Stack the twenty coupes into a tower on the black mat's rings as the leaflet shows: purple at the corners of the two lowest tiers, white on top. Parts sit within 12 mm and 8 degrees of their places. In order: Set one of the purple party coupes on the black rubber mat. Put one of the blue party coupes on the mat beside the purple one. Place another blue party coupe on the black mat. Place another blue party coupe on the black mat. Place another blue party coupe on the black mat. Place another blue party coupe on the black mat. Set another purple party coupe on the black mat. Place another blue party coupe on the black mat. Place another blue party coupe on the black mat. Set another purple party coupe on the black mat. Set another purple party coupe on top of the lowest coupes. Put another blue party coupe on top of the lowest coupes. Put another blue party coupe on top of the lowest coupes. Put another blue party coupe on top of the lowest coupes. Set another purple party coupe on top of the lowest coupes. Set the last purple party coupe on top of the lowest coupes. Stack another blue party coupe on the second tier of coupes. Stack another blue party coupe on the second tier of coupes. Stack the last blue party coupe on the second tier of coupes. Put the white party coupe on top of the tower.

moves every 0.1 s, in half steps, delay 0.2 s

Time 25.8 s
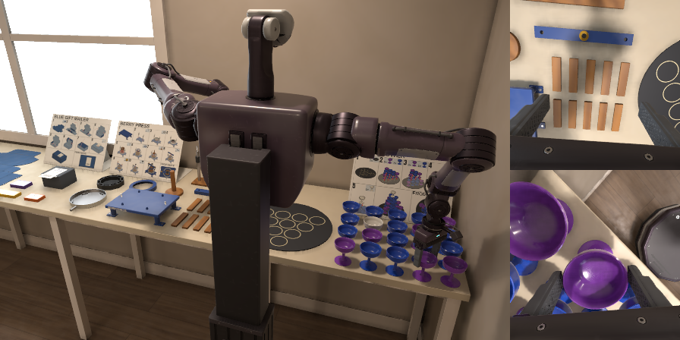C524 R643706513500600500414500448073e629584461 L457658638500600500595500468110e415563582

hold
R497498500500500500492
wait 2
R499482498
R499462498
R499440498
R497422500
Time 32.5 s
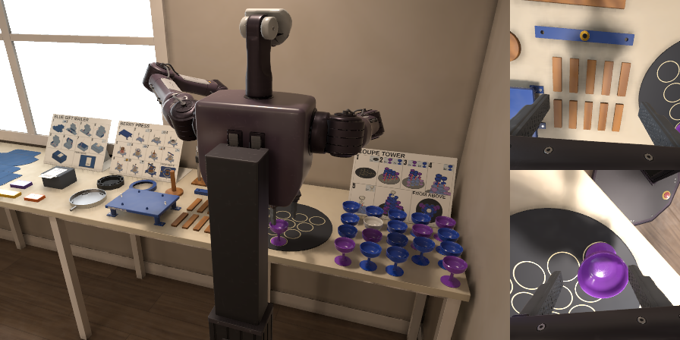C524 R527693561500600501414501448080e592596548 L456658639500600500595500468110e414563582

R594500458
R592502459
R592502459
R594502458e566480412
R594502458e558482405
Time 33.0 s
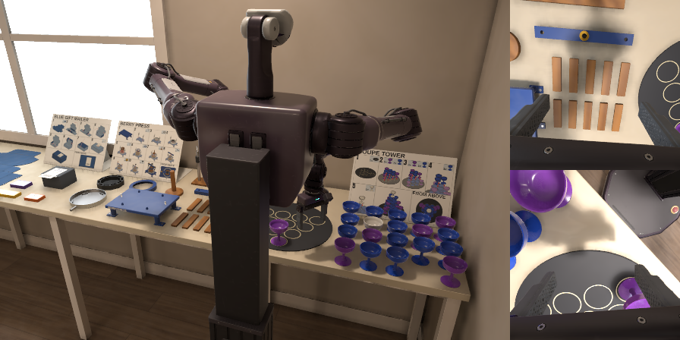C524 R556692549500600501414500448096e618589526 L457658638500600500595500468110e414563582

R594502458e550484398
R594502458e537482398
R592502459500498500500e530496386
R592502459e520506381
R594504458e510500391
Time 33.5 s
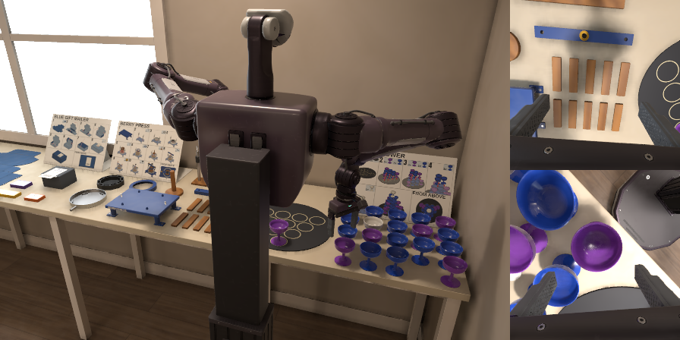C524 R582693538500600501415500448096e631586496 L457658638500600500595500468110e414563582

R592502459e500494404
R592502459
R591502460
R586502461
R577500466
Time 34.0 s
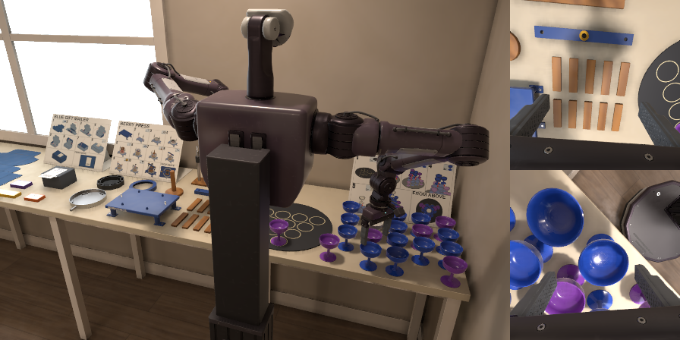C524 R608694527500600500415500447096e630585467 L457658638500600500595500468110e415563582

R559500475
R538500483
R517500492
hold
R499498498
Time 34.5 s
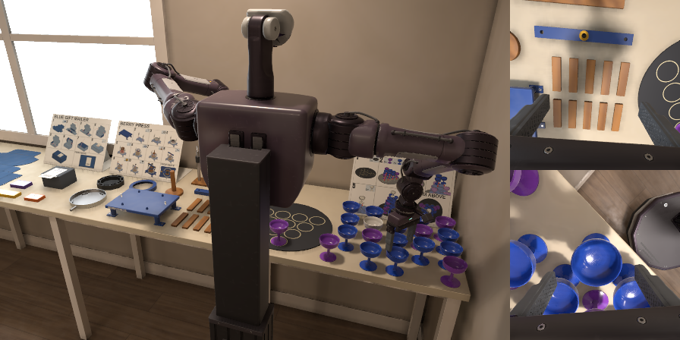C524 R622694521500600500415500447096e628585458 L457658638500600500595500468110e415563582

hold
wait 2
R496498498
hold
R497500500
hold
